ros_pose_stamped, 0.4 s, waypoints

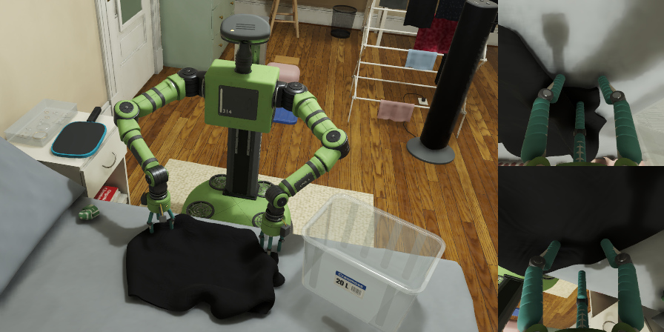R 506 -201 27, 0 0 -100, 87 -50 0, 71. L 525 217 16, 13 0 -99, -50 87 -6, 59. Camera 1692 281 1222, -80 -11 -58, -18 98 6
right_pose: {position: {x: 0.5062, y: -0.2005, z: 0.0267}, orientation: {x: 0.866, y: 0.500, z: 0.001, w: 0.000}}
right_gripper: {position: 0.0709}
left_pose: {position: {x: 0.5254, y: 0.2171, z: 0.0161}, orientation: {x: -0.259, y: 0.964, z: -0.016, w: 0.063}}
left_gripper: {position: 0.0591}

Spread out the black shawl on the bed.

right_pose: {position: {x: 0.5062, y: -0.2005, z: 0.0206}, orientation: {x: 0.866, y: 0.500, z: 0.000, w: 0.001}}
left_pose: {position: {x: 0.5254, y: 0.2171, z: 0.0102}, orientation: {x: -0.259, y: 0.964, z: -0.015, w: 0.063}}
